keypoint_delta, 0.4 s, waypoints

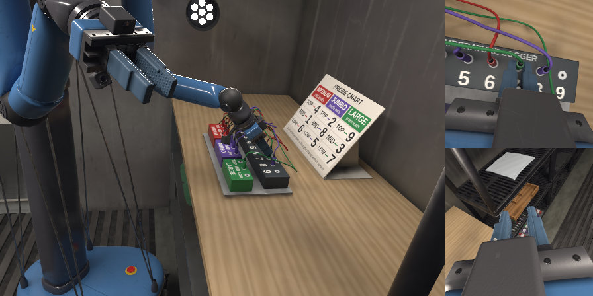R -72 128 413, 70 37 -61, -65 0 -76, 27. L 196 492 1003, 63 76 13, 20 0 -98, 10. Base. Camera 581, 4 44 89, 100 -10 0

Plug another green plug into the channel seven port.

R501500500 L500507500497501510501501490 B500499500
